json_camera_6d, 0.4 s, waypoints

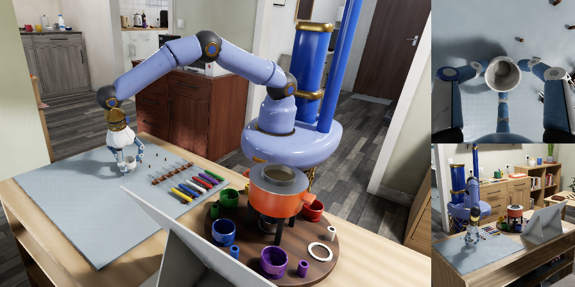R -306 63 951, 0 78 62, 89 28 -35, 54, tips 0 -35 147, 30 18 146, -30 17 146. Base. Camera 531, 6 -90 -44
{"arm": {"position": [-0.306, 0.063, 0.951], "rotation": [0.451, -0.556, 0.698, 0.892, 0.279, -0.354], "gripper": 0.054, "thumb": [0.000, -0.035, 0.147], "index": [0.030, 0.018, 0.146], "middle": [-0.030, 0.017, 0.146]}, "base": [0.000, 0.000, 0.000]}

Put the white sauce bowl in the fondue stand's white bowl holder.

{"arm": {"position": [-0.306, 0.054, 0.946], "rotation": [0.451, -0.556, 0.698, 0.892, 0.279, -0.354], "gripper": 0.036, "thumb": [0.000, -0.020, 0.141], "index": [0.011, 0.007, 0.139], "middle": [-0.011, 0.007, 0.138]}, "base": [0.000, 0.000, 0.000]}
